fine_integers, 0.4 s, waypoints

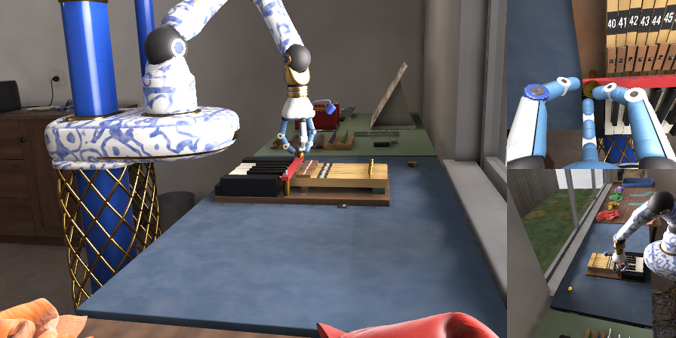R 384 116 851, 0 1 -100, -56 -83 -1, 23, tips 0 -27 146, 6 7 139, -21 6 145. Base. Camera 604 -1296 1137, -24 94 -23, 97 23 -5
38399,11604,85134,-29906,9245,121,2268,0,-2726,14637,649,666,13885,-2070,565,14467,0,0,0

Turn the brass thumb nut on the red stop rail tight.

38436,11470,84821,-29993,9033,83,3713,0,-5754,14776,639,356,14087,-523,333,14038,-4,-17,-3
